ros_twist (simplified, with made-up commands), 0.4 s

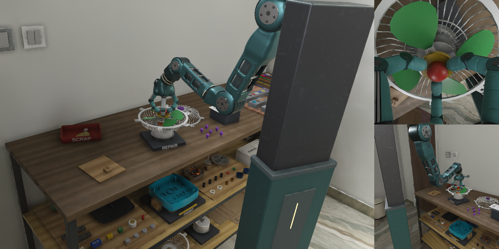R 480 202 956, 0 0 -100, -77 -63 0, 35, tips 0 -26 136, 22 13 136, -22 13 137. Base. Camera -718 627 1530, 82 -37 -44, -38 -92 7

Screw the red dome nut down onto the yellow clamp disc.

twist: {linear: {x: -0.001, y: 0.000, z: 0.000}, angular: {x: 0.00, y: 0.00, z: 0.11}}
gripper: {position: 0.034}
thumb: {thumb_x: 0.000, thumb_y: 0.000, thumb_z: 0.000}
index: {index_x: 0.000, index_y: 0.000, index_z: 0.000}
middle: {middle_x: 0.000, middle_y: 0.000, middle_z: 0.000}
cmd_vel: {linear: {x: 0.000, y: 0.000}, angular: {z: 0.000}}
